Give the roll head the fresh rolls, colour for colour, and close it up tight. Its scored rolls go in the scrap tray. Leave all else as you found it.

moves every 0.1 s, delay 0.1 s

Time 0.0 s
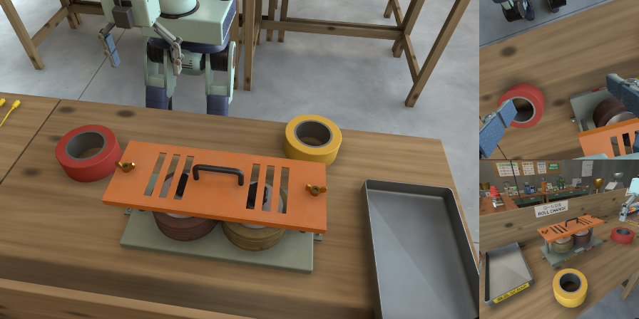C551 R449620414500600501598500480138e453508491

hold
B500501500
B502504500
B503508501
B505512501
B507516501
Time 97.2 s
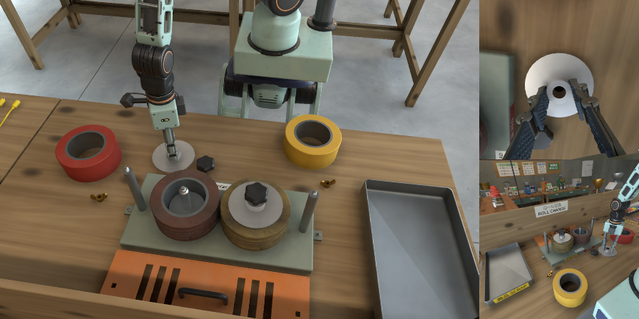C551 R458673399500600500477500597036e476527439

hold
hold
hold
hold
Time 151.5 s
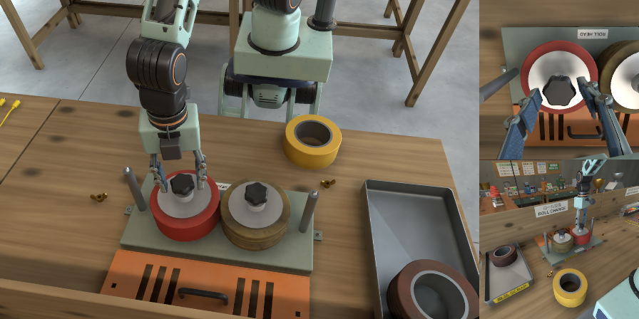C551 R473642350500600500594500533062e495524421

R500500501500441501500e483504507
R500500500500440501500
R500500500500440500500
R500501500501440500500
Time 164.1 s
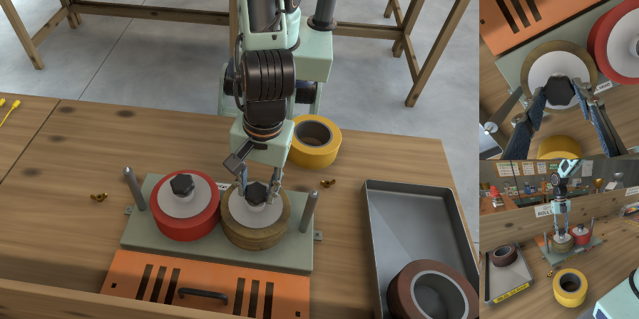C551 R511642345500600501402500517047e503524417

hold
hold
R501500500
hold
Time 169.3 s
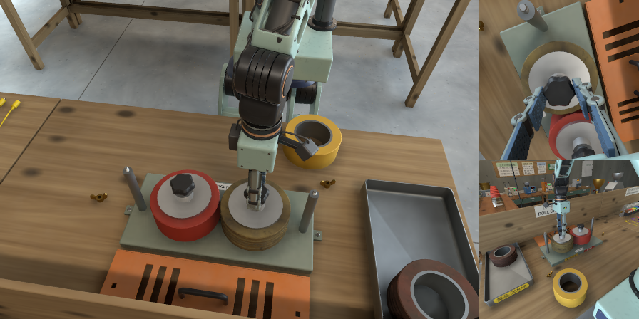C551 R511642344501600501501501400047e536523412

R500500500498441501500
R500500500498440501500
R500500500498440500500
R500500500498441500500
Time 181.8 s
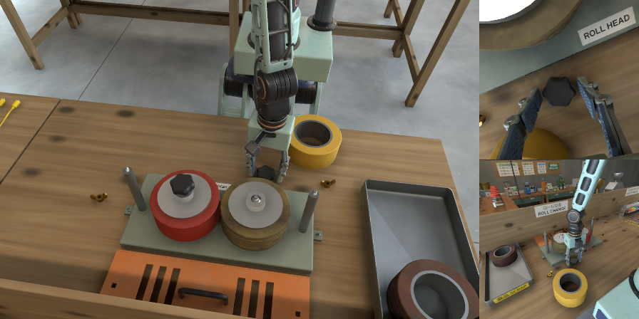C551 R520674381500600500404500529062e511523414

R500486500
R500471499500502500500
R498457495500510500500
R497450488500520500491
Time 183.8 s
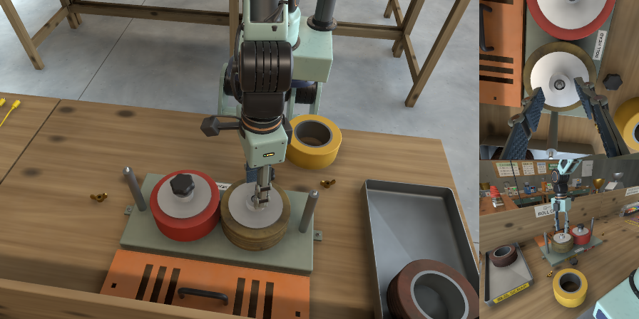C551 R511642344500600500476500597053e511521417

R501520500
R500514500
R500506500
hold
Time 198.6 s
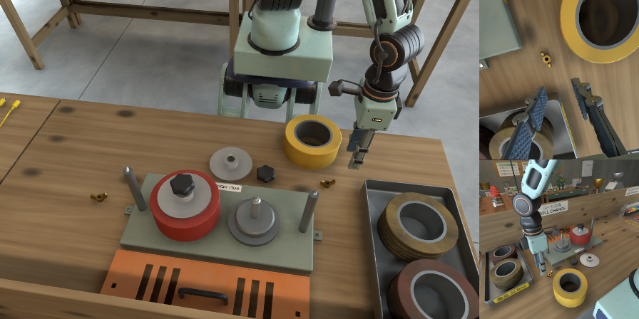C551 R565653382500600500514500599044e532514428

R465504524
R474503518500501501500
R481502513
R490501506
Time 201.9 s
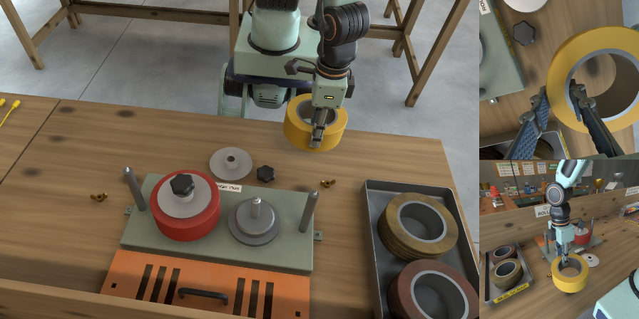C551 R547643387500600500515500599031e527508443

R479466468
R475472463
R474480460
R473487458
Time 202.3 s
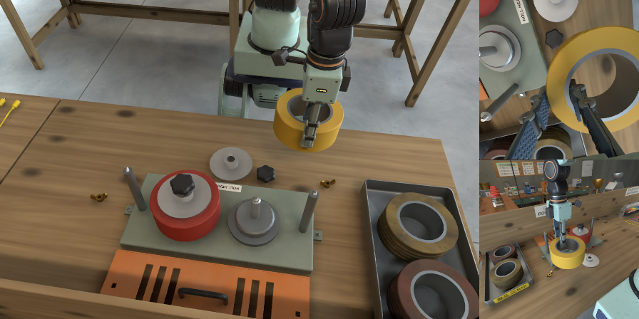C551 R537631372500600500515500599031e524509441

R472492457
R472496458
R473497458
R472497457
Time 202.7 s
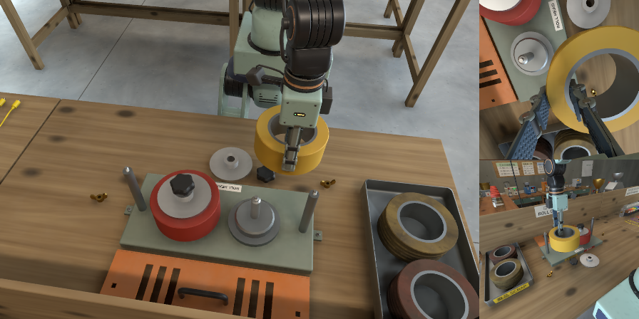C551 R524630353500600500515500599031e518514428

R473498459
R474498461
R478498466
R482498472
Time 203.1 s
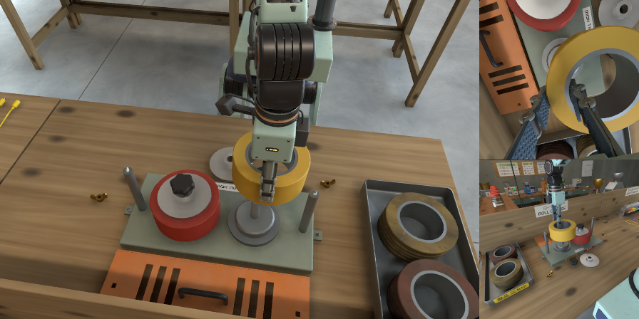C551 R513630336500600500515500599031e512522416

R487501481
R492502487
R497501494
hold
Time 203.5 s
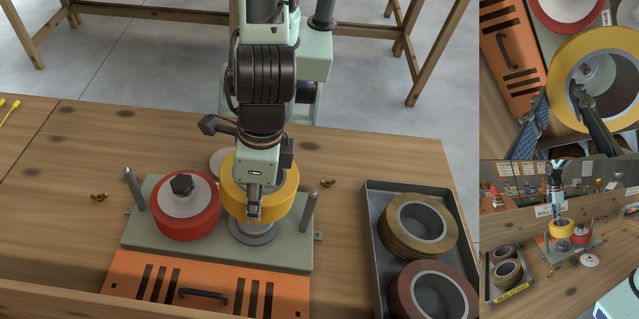C551 R509632329500600499515501599031e510526411

hold
hold
R500497501
R500497501503500500500
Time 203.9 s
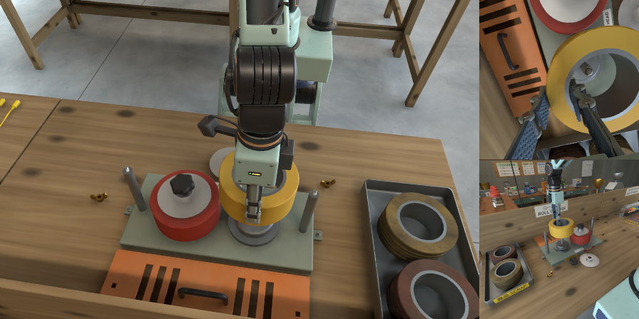C551 R509632329500600499515501599031e510526411

R500503501
R501514501
R502523502
R501526502e501509490
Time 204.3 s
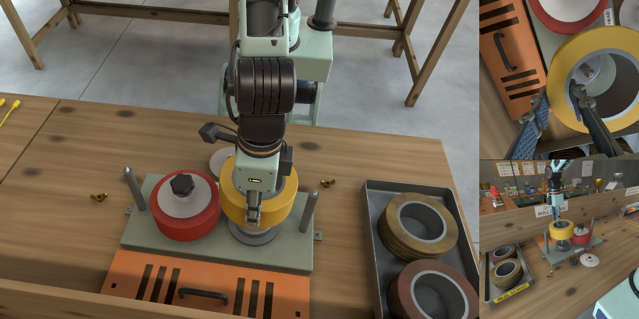C551 R509638329500600500515500599031e509528408

R501527501e501510489
R500528501e499512488
R500525501
R500519501
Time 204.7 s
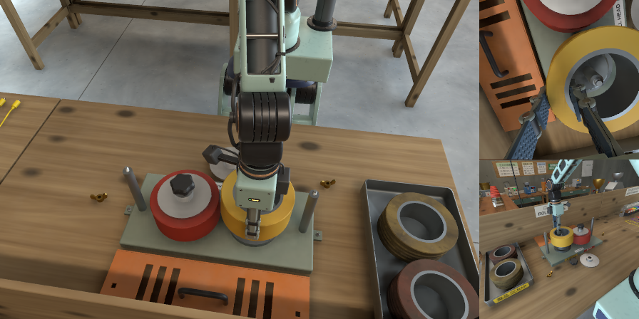C551 R509651330500600500515500599031e509533404

R500513501
R500511501
R500509501
R501509501
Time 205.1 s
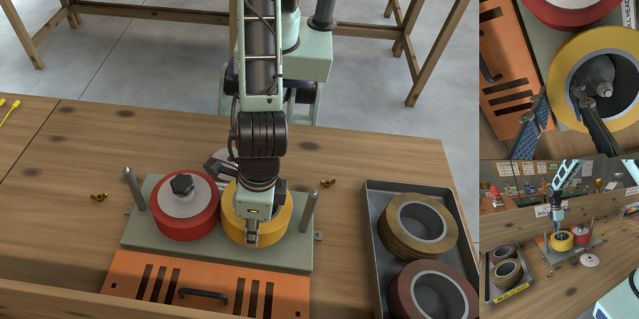C551 R509658330500600500515500599031e509536401

R500509501
R500509501
R500507501
R501506502
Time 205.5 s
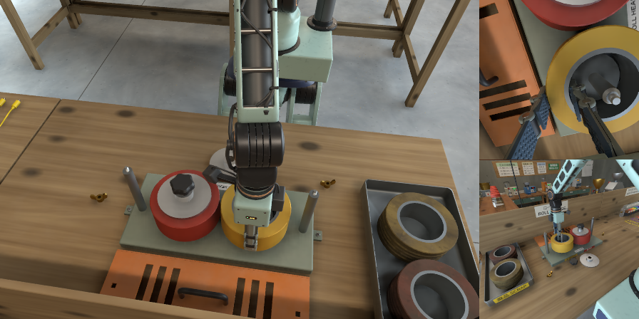C551 R509661329501600501515499599031e508538399

hold
hold
R500498499502500500500
hold
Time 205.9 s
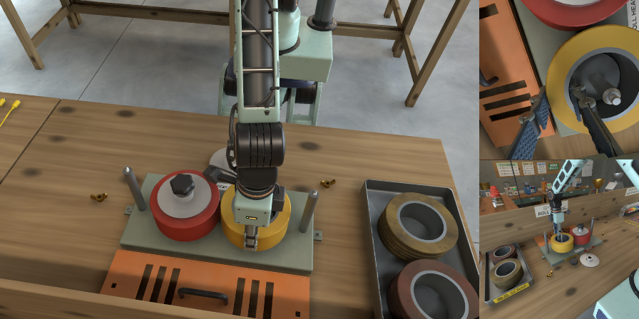C551 R509661329500600501515499599031e508538399

hold
hold
R500497500
hold
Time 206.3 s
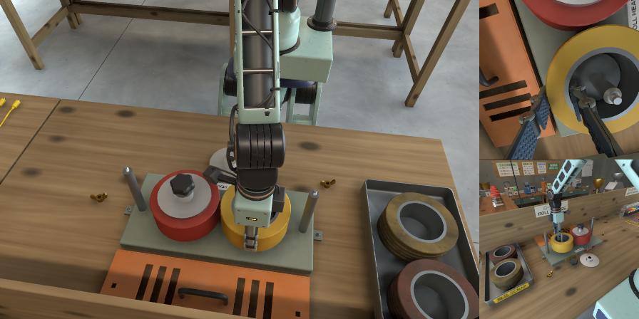C551 R509661329500600501515499599031e508538399

hold
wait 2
R500500500500500500513
hold
hold
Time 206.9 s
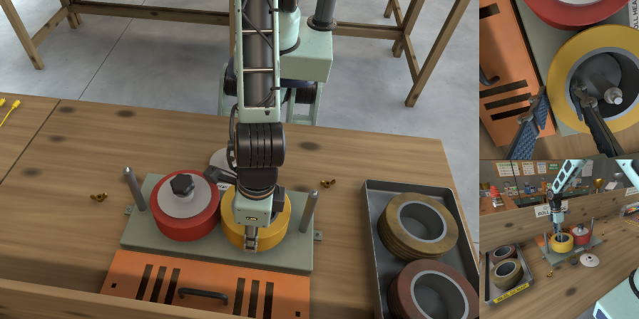C551 R509660329500600501515499599044e508538399

hold
R501495502500500500500
R501485503499500500500
R501470503
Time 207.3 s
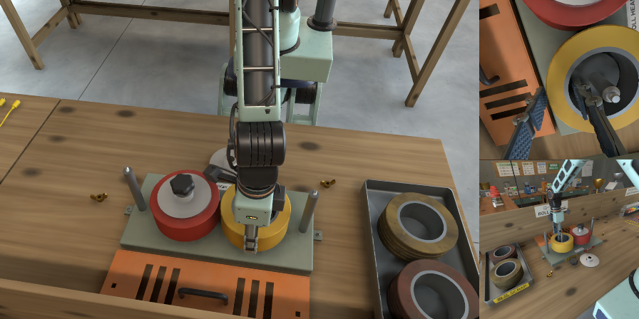C551 R509658330500600500515500599044e509536401

R501456501
R500451501
R499457504
R498469510500498500509
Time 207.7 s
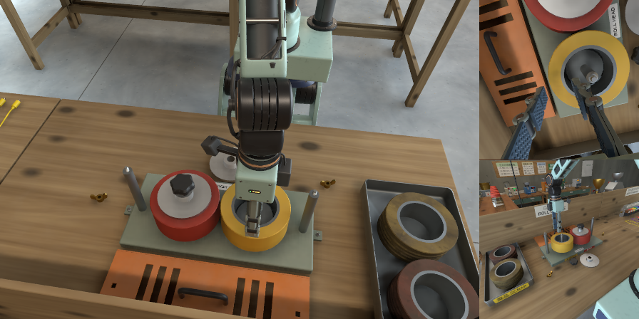C551 R509638331500600500515500599044e510528409

R496482520500497500500
R493494533501495500500
R490506545501493500500
R489514554501492500500
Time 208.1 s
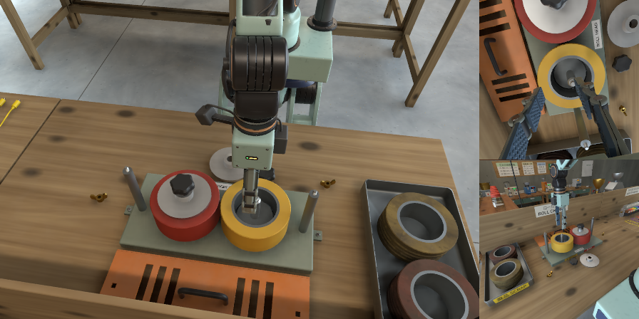C551 R506635344500600500508500600053e510520420

R489516558500490500500
R489516558500489500500
R487517559501489500500
R488519557501490500500
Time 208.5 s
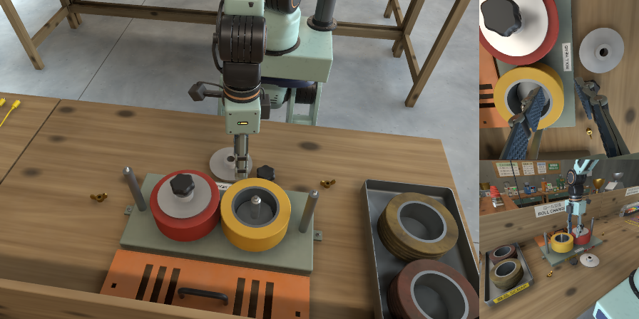C551 R502642369500600499492501600053e511513434

R489524555501490500500
R491529547501491500500
R493533534501493500500
R495533522501495500500
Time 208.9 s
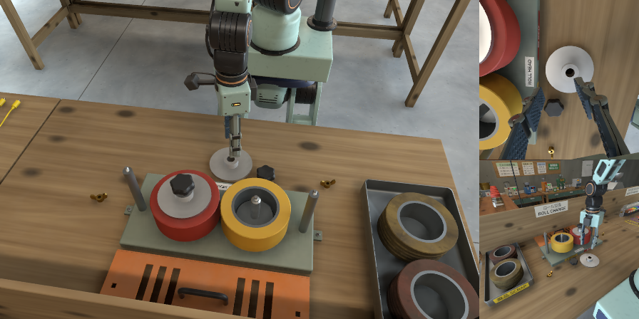C551 R498654390501600499479501598053e509512438

R498528510501497501500
R499518504
R500508501
R500501500500500500500
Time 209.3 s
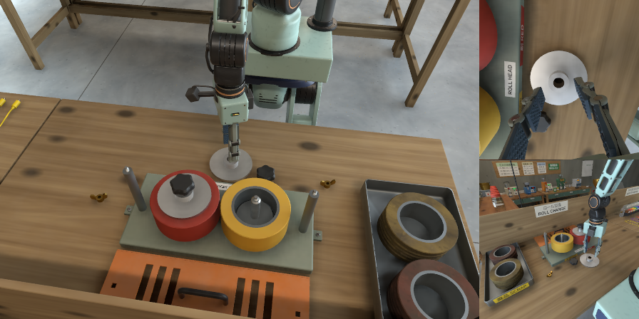C551 R497663393500600500476500597053e505515432

hold
hold
hold
R500511499
R500523499
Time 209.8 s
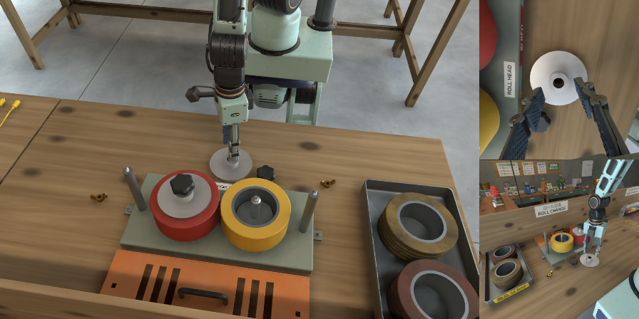C551 R497663392500600500476500597053e504516431

R499525499
R500518500
R500510501
hold
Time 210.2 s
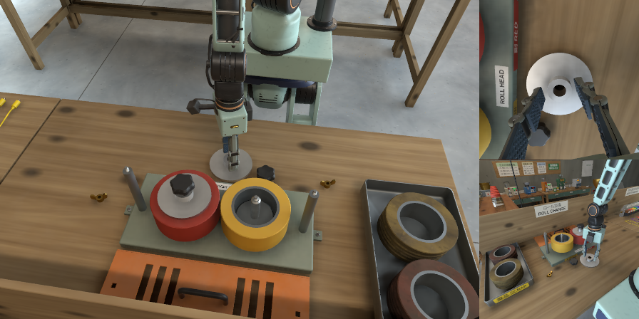C551 R497672392500600500476500597053e502520423

hold
R500499500500500500472
hold
R500500499
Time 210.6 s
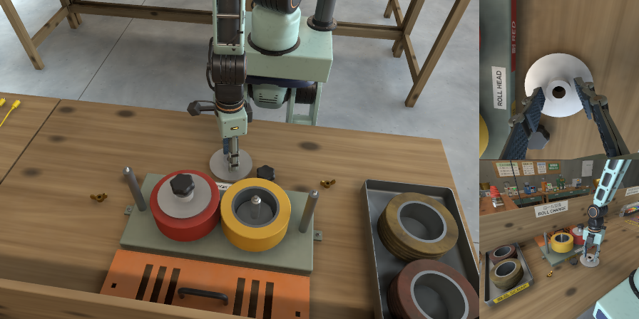C551 R497673392500600500476500597045e502520423

hold
hold
hold
hold
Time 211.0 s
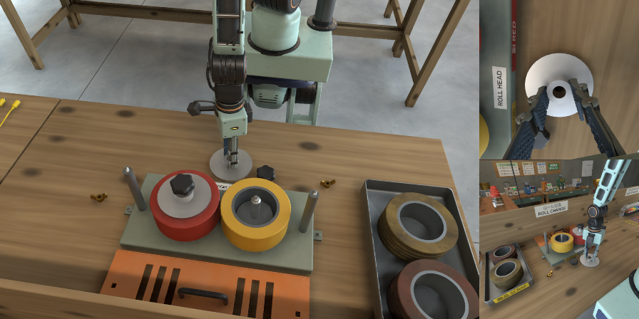C551 R497673392500600500476500597036e502520423

hold
R500489500
R500476499
R501459496
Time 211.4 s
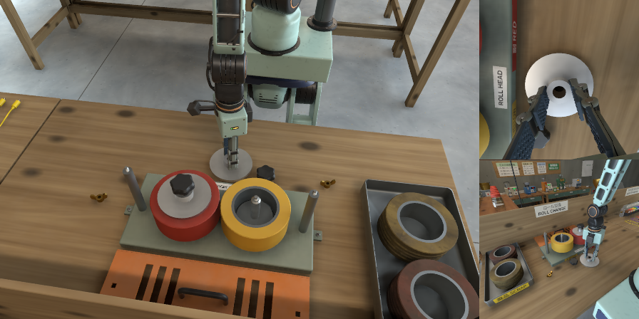C551 R497670392500600500476500597036e503518428

R503447491
R506443481
R509448471
R512459458
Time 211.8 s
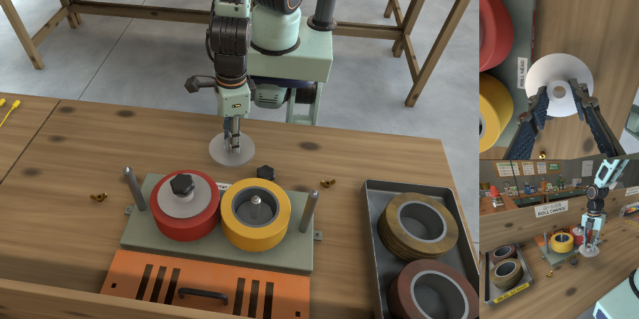C551 R499648386500600500476500597036e512510442

R515471450
R517481443
R518489442
R517493446
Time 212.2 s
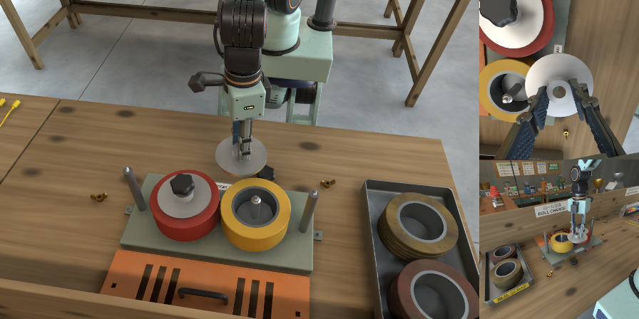C551 R505636364500600501476499597036e510514431

R514495455
R510498467
R506501478
R502501490
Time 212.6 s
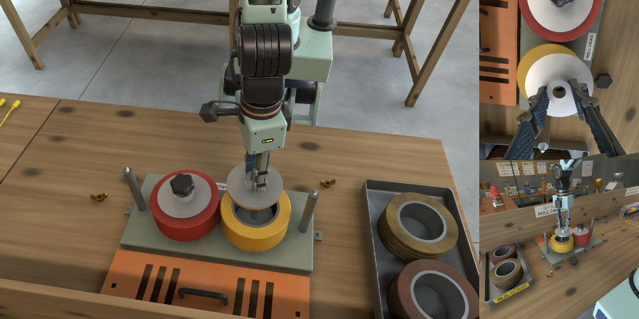C551 R511635346500600501476499597036e508520420

R501500497
hold
hold
R499504500
